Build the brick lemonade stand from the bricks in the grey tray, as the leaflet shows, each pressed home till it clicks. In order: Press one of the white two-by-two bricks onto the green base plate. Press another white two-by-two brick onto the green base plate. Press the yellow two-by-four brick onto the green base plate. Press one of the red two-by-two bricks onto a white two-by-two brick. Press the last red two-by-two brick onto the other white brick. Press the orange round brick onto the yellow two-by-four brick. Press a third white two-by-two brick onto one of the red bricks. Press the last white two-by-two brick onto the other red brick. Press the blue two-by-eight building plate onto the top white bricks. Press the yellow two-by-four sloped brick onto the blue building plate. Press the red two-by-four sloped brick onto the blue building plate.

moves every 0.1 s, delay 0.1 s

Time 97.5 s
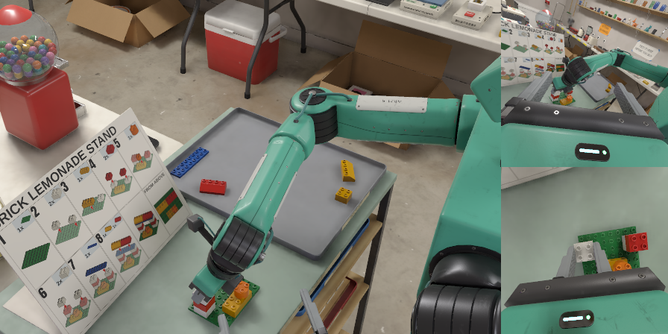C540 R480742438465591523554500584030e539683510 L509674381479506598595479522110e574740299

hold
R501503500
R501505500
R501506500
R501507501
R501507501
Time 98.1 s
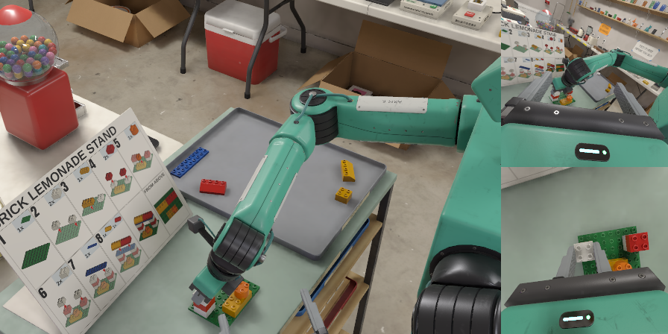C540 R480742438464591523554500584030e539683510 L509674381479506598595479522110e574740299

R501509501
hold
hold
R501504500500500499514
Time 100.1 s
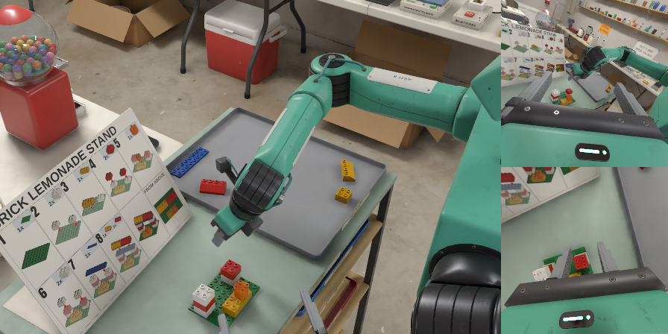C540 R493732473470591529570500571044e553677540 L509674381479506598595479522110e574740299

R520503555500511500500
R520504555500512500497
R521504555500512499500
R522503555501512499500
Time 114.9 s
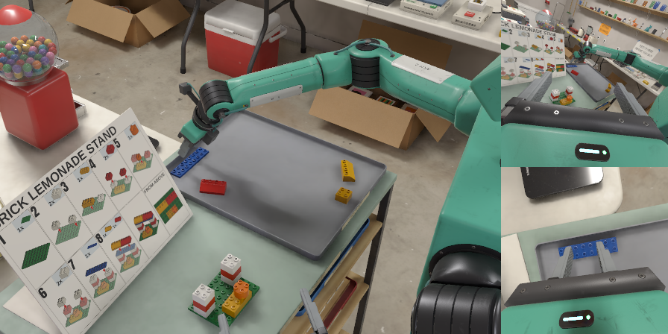C540 R463744555462589527557499582041e574681561 L509674381479506598595479522110e574741299

hold
hold
hold
hold
R502505500500499500467
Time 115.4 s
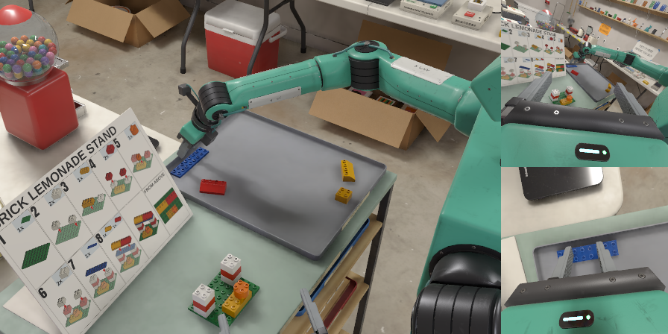C540 R462745556462588527557500582041e574682560 L509674381479506598595479522110e574741299

R502511500
R502514500500499500500
R501512500
R502508500500499500500
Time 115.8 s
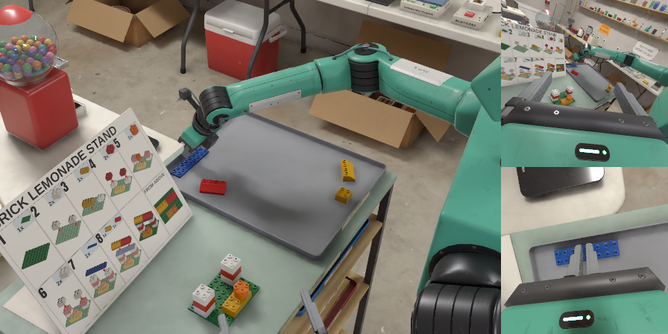C540 R462750556461589526556500583007e574685560 L509674381479506598595479522110e574741299

R502505500
R503502499500499501500e501498501
R505501497
R508500496
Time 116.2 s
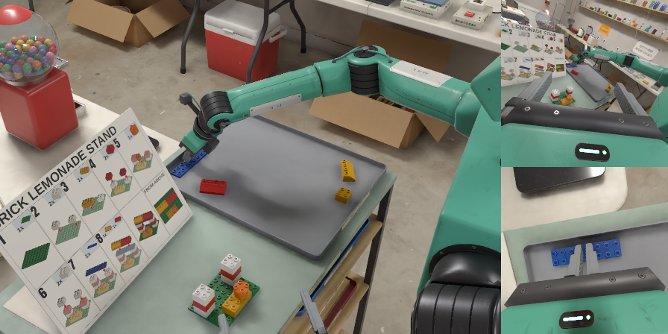C540 R463752555461588526555500584007e574685560 L509674381479506598595479522110e574741299

R510499495
R511499495
R510500494
R508500495
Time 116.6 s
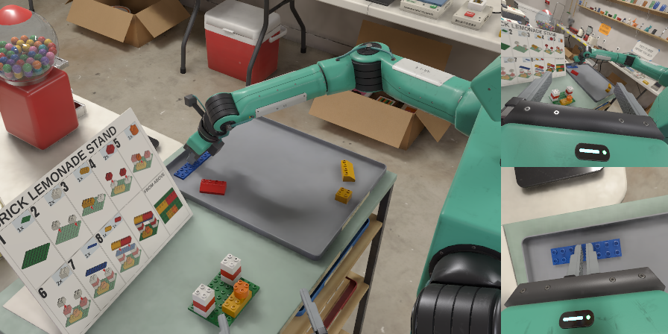C540 R466752553460588526554500584007e577684562 L509674381479506598595479522110e574741299

R507499496
R505494498
R502489499500499500505
R500489500500492500500
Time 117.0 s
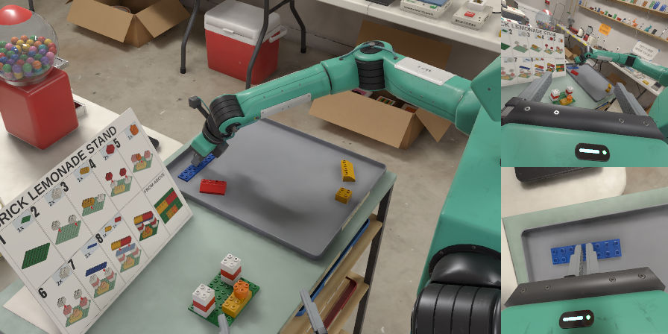C540 R468751552460588526554500584007e578683563 L509674381479506598595479522110e574741299

R500494500500485500505
R500497500500481500500
R499497499500480500504
R499497499500480500500
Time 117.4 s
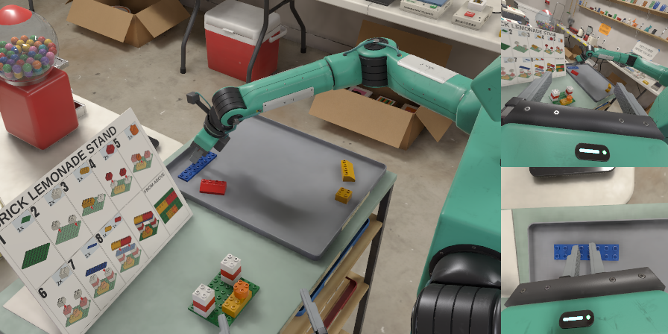C540 R468749552457588518539500592017e581683565 L509674381479506598595479522110e574741299

R500497499500481501504
R501497499500481501500
R501497499500480500503
R500497499500480500500
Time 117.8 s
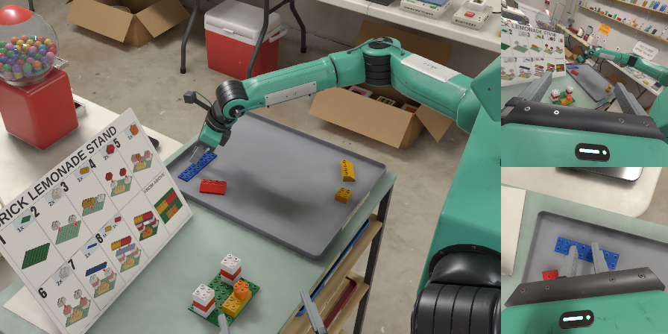C540 R467748551454588506512500599025e583683566 L509674381479506598595479522110e574741299

R500498498500480500504
R501498498500480500500
R501498498500480500504
R501497499500481501500
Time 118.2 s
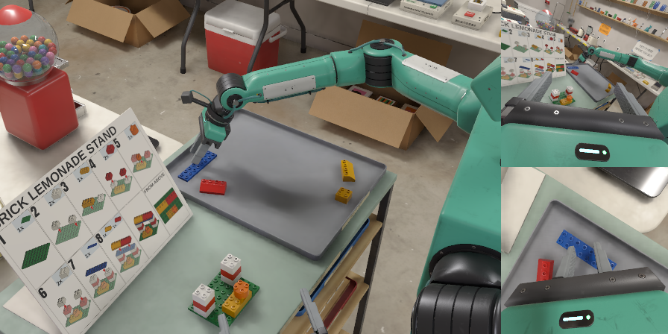C540 R467747550455589491479500598036e584685566 L509674381479506598595479522110e574741299

R502498499500480501504
R502497499500480500500
R502497499500480500504
R502498499500480500500
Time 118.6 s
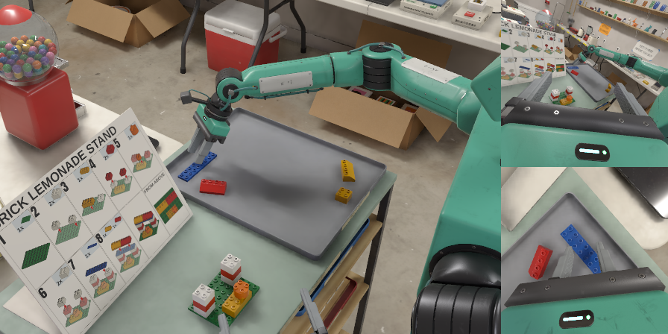C540 R467747550459589479456500590040e583686566 L509674381479506598595479522110e574741299

R502499499500480500504
R502498499500480501500
R502497499501481501506
R502497499501481500500
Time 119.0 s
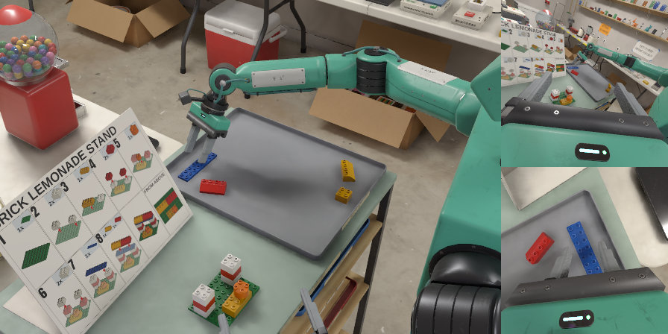C540 R468746550467589467429500571054e579688562 L509674381479506598595479522110e574741299

R502497500500482500500
R502498500500488500500
hold
hold
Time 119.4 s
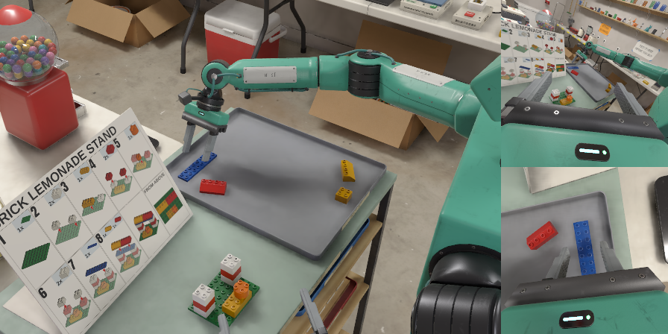C540 R468746550475589462417500555054e575688560 L509674381479506598595479522110e574741299

R502499500500500500500
R501500500
R501506499500501500500
R501512498
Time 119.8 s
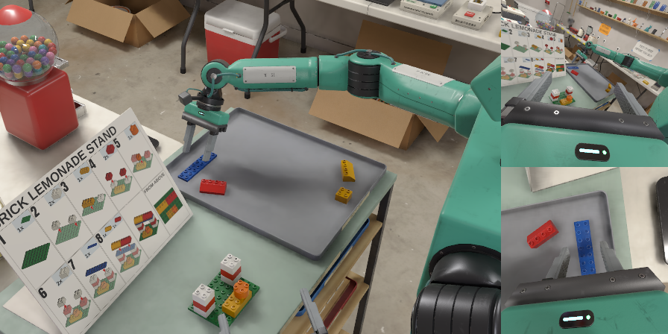C540 R468747549475589462416500555054e575688560 L509674381479506598595479522110e574741299

R502515499500502500500
R502514500
R502512500
R501508500
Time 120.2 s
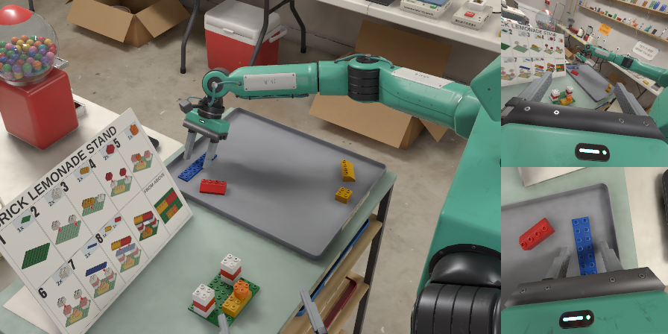C540 R469753549474589462417500556054e575691559 L509674381479506598595479522110e574741299

hold
R501500500
hold
R501499500
R501499500500500500460
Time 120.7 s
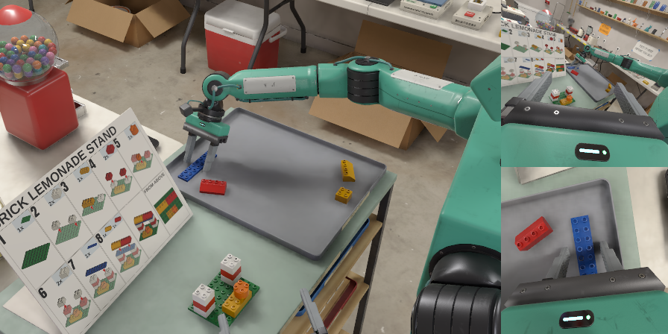C540 R469754549474589462417500556054e575692559 L509674381479506598595479522110e574741299

R501499500500500500460
R501499500500500500460
R501499500500500500469
R501497500
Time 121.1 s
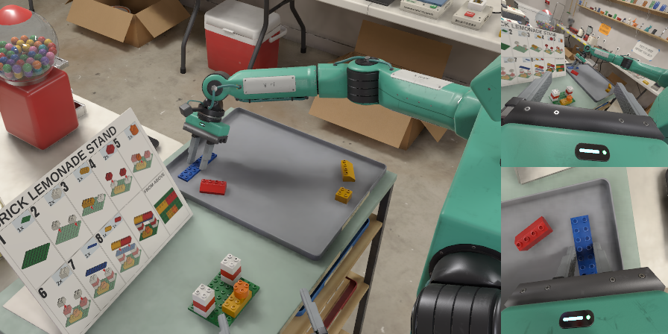C540 R468754549475589462417500556031e575692558 L509674381479506598595479522110e574741299

R503488498
R506478495
R513470485e515484514
R522470475
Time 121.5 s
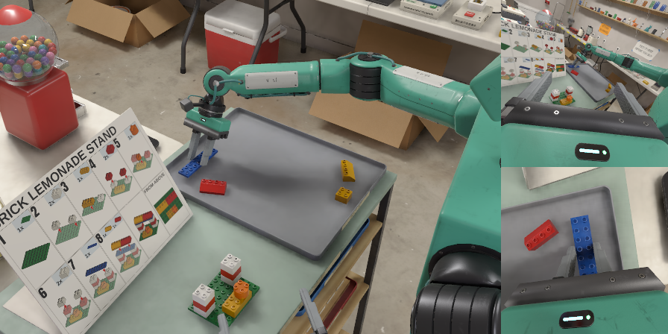C540 R471747546474589462418500557031e578688562 L509674381479506598595479522110e574741299

R531475465
R536483459500499500500
R537489457
R537492455
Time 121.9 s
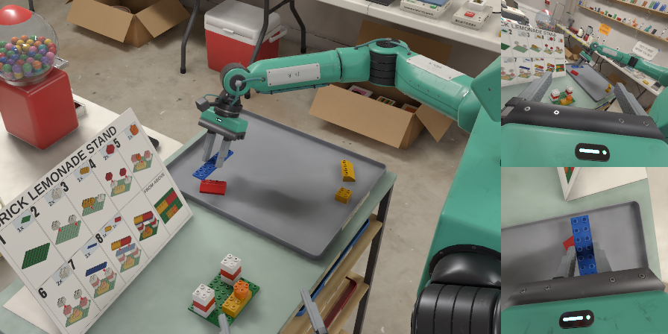C540 R482739533474589463417499556031e587685568 L509674381479506598595479522110e574741299

R534494452
R530494449499499499500
R522493447
R516493445
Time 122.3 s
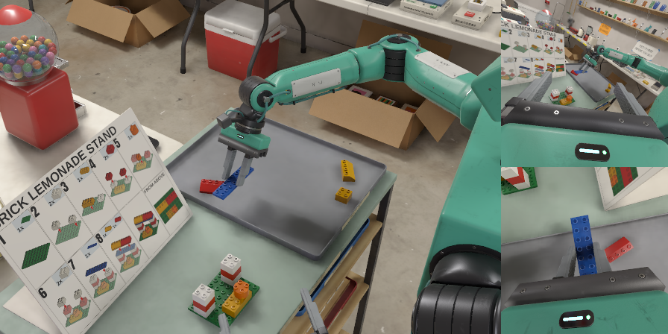C540 R495737510474589462417500556031e593683571 L509674381479506598595479522110e574741299

R508494442
R501494442e471496485
R494493443
R491493443500499500500
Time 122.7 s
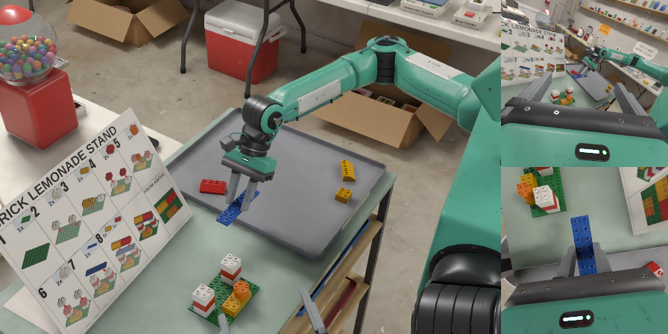C540 R496735489475589462417500556031e586683568 L509674381479506598595479522110e574741299

R490493444
R489493445
R490494446
R491496449
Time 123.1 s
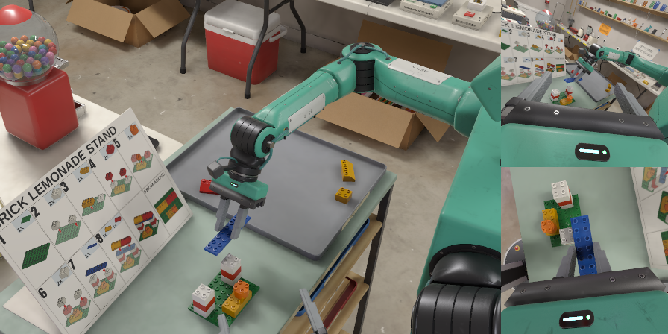C540 R491732466475589462416500555031e570682557 L509674381479506598595479522110e574740299

R492499457
R494501464
R496505476
R498508485
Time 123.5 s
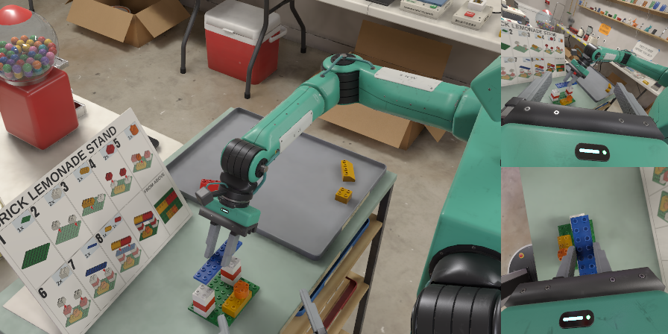C540 R487732449475589462416500555031e558682545 L509674381479506598595479522110e574740299

R500506494e496501495
hold
hold
hold
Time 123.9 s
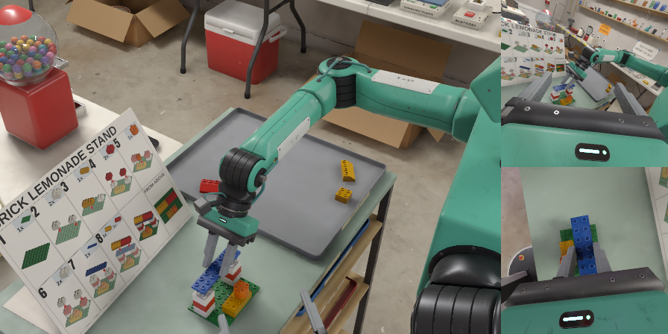C540 R486735446475589462417500555031e556683542 L509674381479506598595479522110e573741299

R501501501
R501504500
R502506500
R502505500
R502504501
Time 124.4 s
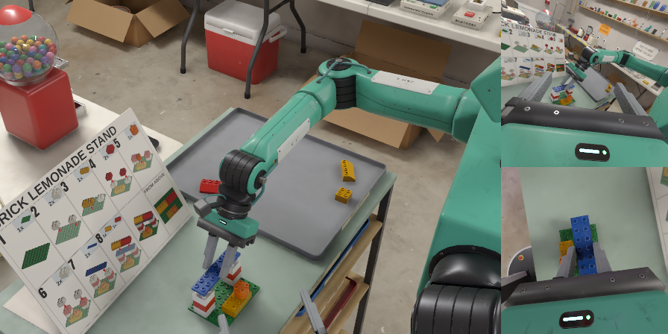C540 R486736446475589462417500555031e556684542 L509674381479506598595479522110e573741299

R501503500
R501502500
R502501500
R502501501
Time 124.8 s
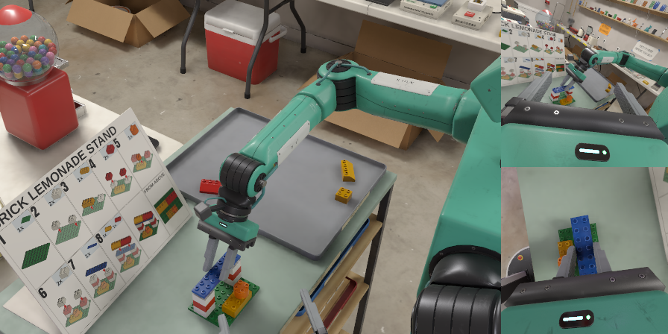C540 R486738446475589462417500555031e556684542 L509674381479506598595479522110e573741299

R502502501
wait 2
R501503500500500500500
R501505500
R501507500
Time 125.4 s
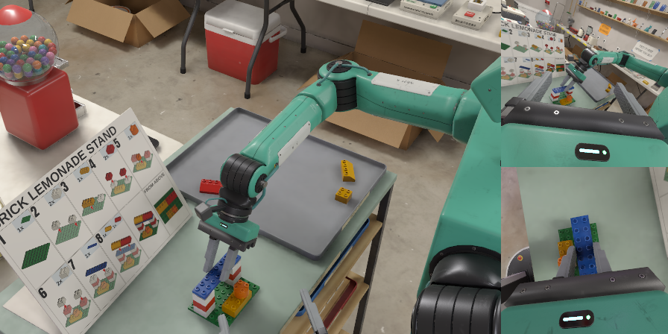C540 R486738446474589462417500555031e556685542 L509674381479506598595479522110e573741299

R501510501
R501512501
R501513500
R501511500
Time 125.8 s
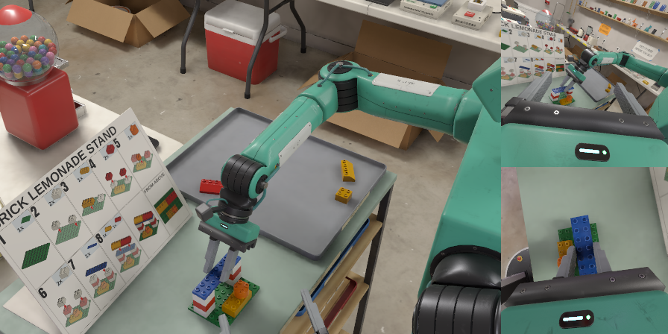C540 R486739446474588461416499555031e556686542 L509674381479506598595479522110e573741299

hold
hold
R501505501501500499513
R501501501
R501498500
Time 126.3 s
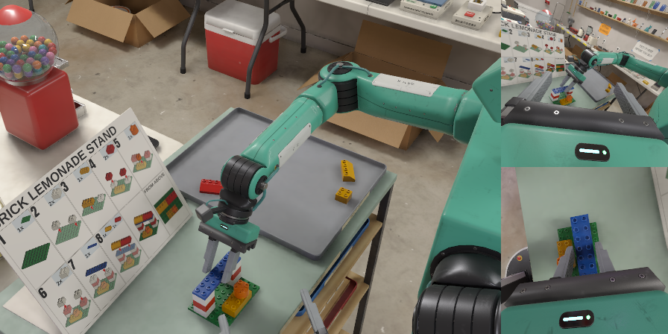C540 R486740446475589462416500555044e556686542 L508674381479506598595478522110e573741299

R502494499
hold
hold
hold
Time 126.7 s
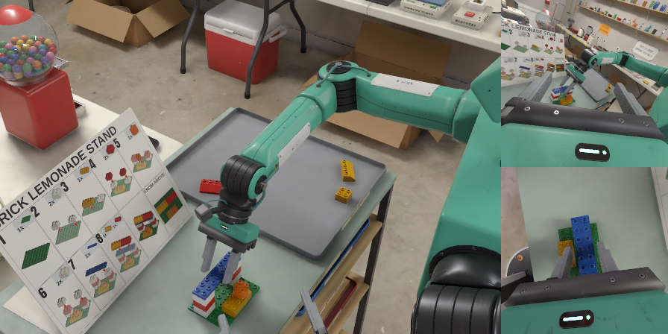C540 R487739446475589462416500555044e556686542 L509674381479506598595479522110e573741299

R503489503
R506479507500501500503
R515475519500503500500
R525480530500506500504
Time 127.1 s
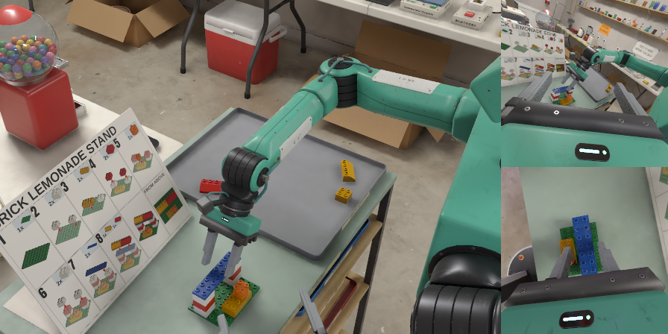C540 R489733449474589463417500556047e558682546 L509674381479506598595479522110e573741299

R531487540501509500500
R534496544501511499506
R536502546501513498500e541495536
R536505545501513498505e543494534
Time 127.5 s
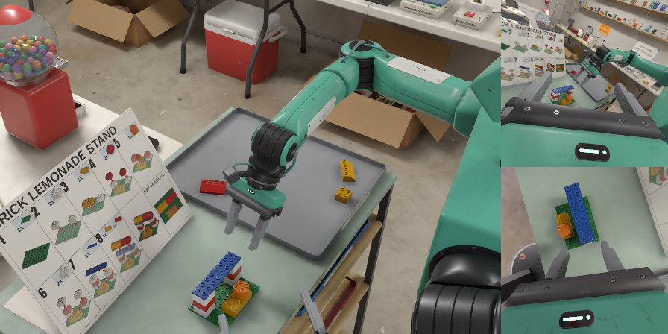C540 R503730466469589468427500568056e573679560 L509674381479506598595479522110e573741299

R536505546502514499500e545496531
R536505546502515498505
R537505546501515498500
R537505547501515498505
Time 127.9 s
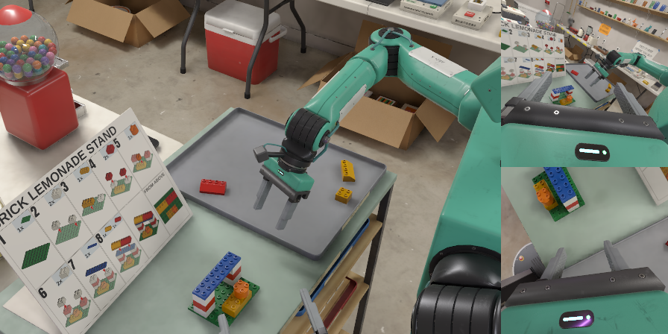C540 R517732485465590476443500582066e594678572 L509674381479506598595479522110e573741299

R537505546501516498500
R536505546501516498505e556496517
R536505546501516498500e558494514
R536505546501515498505e559493510
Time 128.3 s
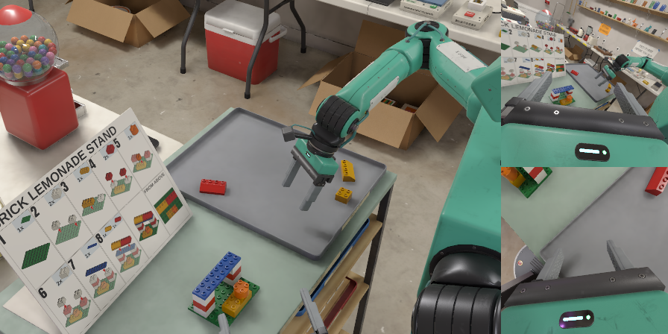C540 R533734504462591485463500593076e618677579 L509674381479506598595479522110e574741299

R536505545501515498500
R536505546501515498505
R536505545501514498500
R536505545500513498500
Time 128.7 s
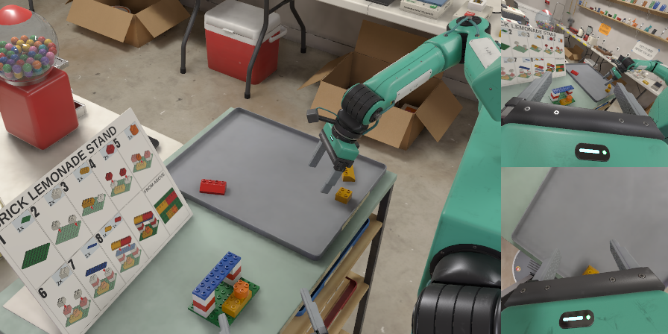C540 R546736520462592493481500598086e637676580 L509674381479506598595479522110e574741299

R535504543500512498500
R534505541500511499500
R528507534501508499500
R523508528501506499500
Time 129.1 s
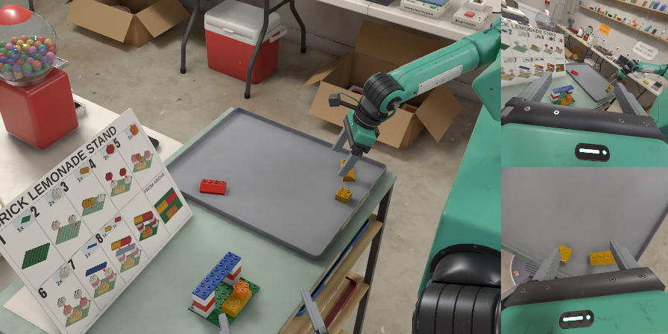C540 R560738538463593499498501600086e662673576 L509674382479506598595479522110e574740299

R515509519500504499500
R510509512
R505506506
hold
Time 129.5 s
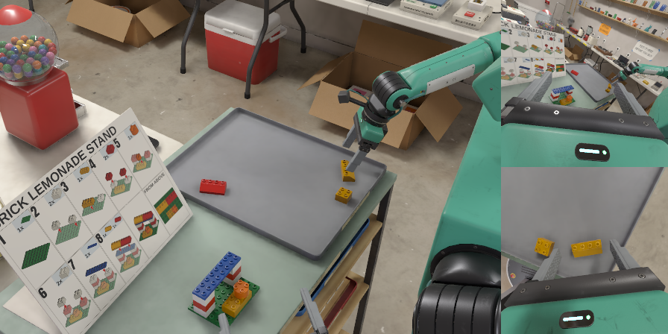C540 R566742545464593500502501600086e672671573 L509674382479506598595479522110e573740299

hold
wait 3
R500499498
hold
hold
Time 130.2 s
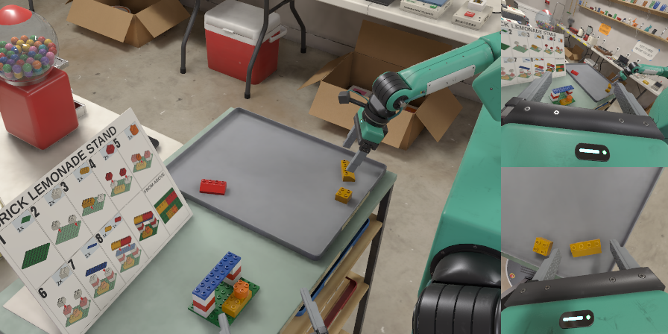C540 R566743545464593500502500600086e672671573 L509674382479506598595479522110e573740299

hold
R501507499
R500515499
R500519500
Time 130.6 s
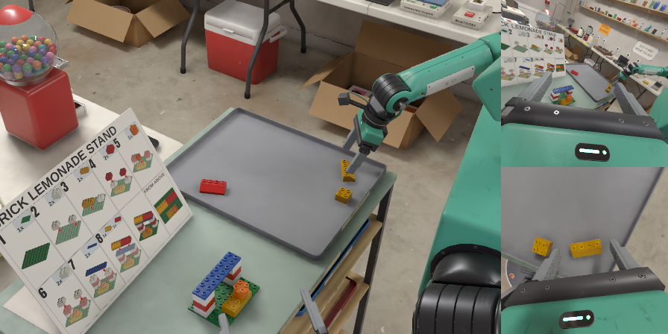C540 R566745545465594500502500600086e672671573 L509674382479506598595479522110e573740299

R500517500500499500500
R501513500
R501509499
R501505499
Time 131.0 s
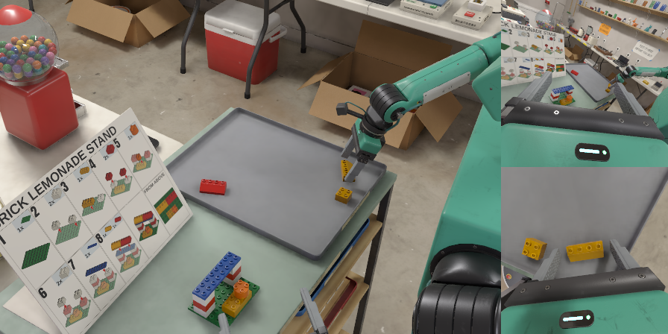C540 R566751545465594500501501600086e670673574 L509674382479506598595479522110e573740299

hold
hold
hold
R500499500500500501460
R500499500500500501460
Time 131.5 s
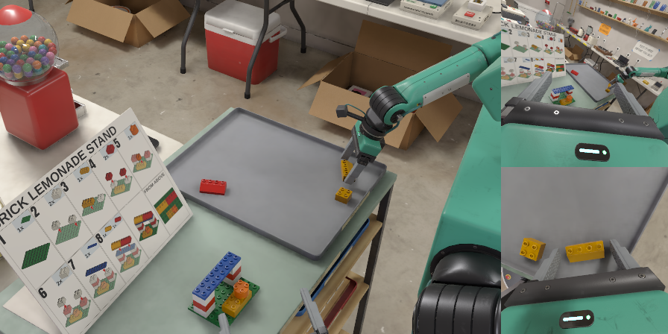C540 R566752545464593500501500600085e670673574 L509674382479506598595479522110e573740299

R501499500501500500460
R501499499501500500460
R501499499500500500490
R501499499500500500490
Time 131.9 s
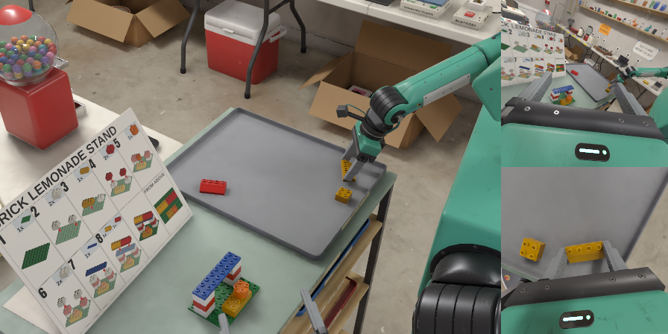C540 R566752545464593500501500600062e670673574 L509674382479506598595479522110e573740299

R500494499500500500490
R498484497
R493475490500501500500
R486470480500503500500
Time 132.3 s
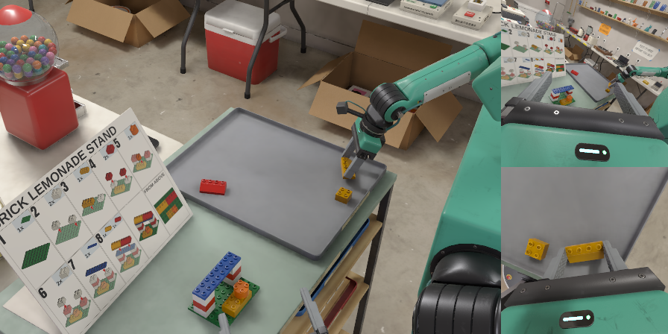C540 R565747543464593501502500600062e669673574 L509674382479506598595479522110e573740299

R477473469500504500500e461503512
R470480462500505500500
R467487457500505500500
R467492455499506500500
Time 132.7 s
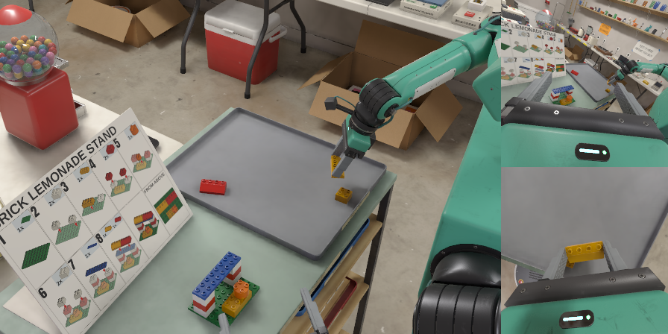C540 R553738529464593503509500600062e649675579 L509674382479506598595479522110e573740299

R466493455500507500500
R467494455500507500500e421509496
R466494455500507500500e422505491
R466494456500507500500e424505484
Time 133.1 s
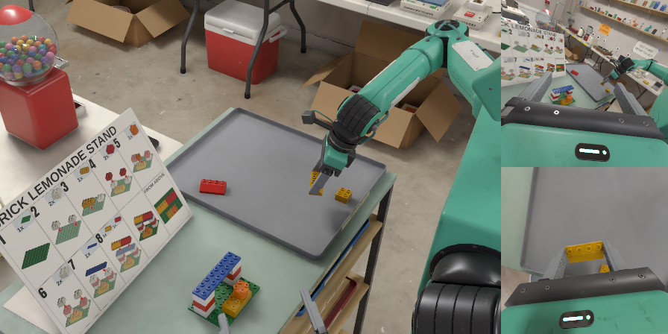C540 R538736511465593507519500598062e616679579 L509674382479506598595479522110e574740299

R466494456500508500500e426506478
R467494456500508500500e431506474
R467494456499508500500e435504468
R467494455499508501500e439504464
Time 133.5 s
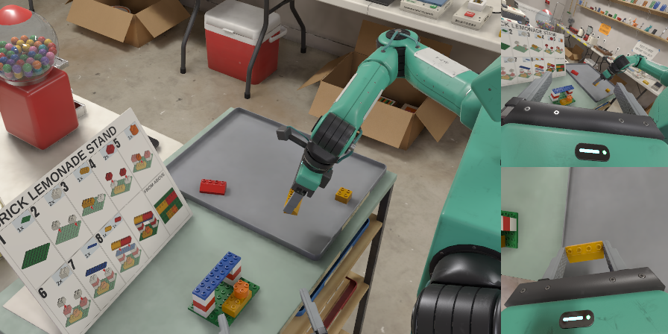C540 R523734493466594511530500595062e587681568 L509674381479506598595479522110e574740299

R467494455500508501500e443502462
R467494457500507500500
R466494457500507500500
R467494457500507500500
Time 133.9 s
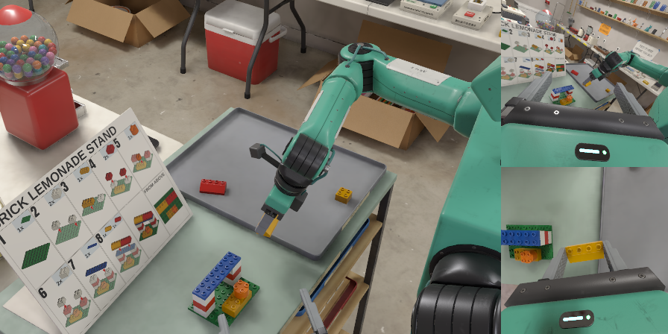C540 R508732474468594515541500591062e564682552 L509674381479506598595479522110e574740299

R467494456500507501500
R467494456499507501500
R468495457499506501500
R469495459500505500500
